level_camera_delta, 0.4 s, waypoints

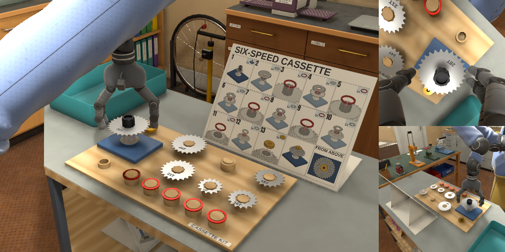R -166 592 1082, 1 100 -1, -100 1 5, 121, tips 0 -73 177, 15 70 178, -15 71 178. Base. Camera 691, 0 49 87, 100 -1 0

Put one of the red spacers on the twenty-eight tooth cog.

R510478433501478500469t500514500i500482500m500481500 B500500500
